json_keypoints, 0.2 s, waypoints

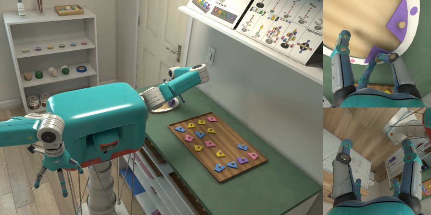R 341 -245 323, 0 0 -100, 0 100 0, 126, tips 0 -73 123, 72 0 123, 0 72 123, -72 0 123. L -274 597 54, -1 0 -100, -81 58 1, 6, tips 0 9 123, 76 0 122, 0 -10 123, -85 0 117. Base. Camera 1044 -318 1094, -69 44 -57, 48 87 9
{"right": {"points": [340.8, -245.2, 442.7, 340.9, -317.9, 322.4, 340.5, -171.8, 322.9], "thumb": [0.0, -72.6, 123.2], "index": [72.4, 0.0, 123.3], "middle": [0.0, 72.4, 123.3], "ring": [-72.4, 0.0, 123.3]}, "left": {"points": [-272.5, 596.8, 174.0, -284.6, 604.2, 54.1, -263.5, 589.2, 53.9], "thumb": [0.0, 9.5, 122.7], "index": [75.6, 0.0, 121.8], "middle": [0.0, -9.8, 122.9], "ring": [-85.4, 0.0, 117.3]}, "base": [0.0, 0.0, 0.000]}

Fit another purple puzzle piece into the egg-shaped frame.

{"right": {"points": [341.0, -245.2, 442.7, 341.0, -317.8, 322.4, 340.6, -171.7, 322.9], "index": [72.3, 0.0, 123.3], "middle": [0.0, 72.3, 123.3], "ring": [-72.3, 0.0, 123.3]}, "left": {"points": [-273.5, 596.7, 171.0, -282.6, 603.3, 51.2, -266.4, 591.6, 50.9], "thumb": [0.0, -3.0, 115.7], "index": [76.2, 0.0, 121.4], "middle": [0.0, 7.5, 112.2], "ring": [-86.1, 0.0, 117.0]}, "base": [0.0, 0.1, 0.000]}
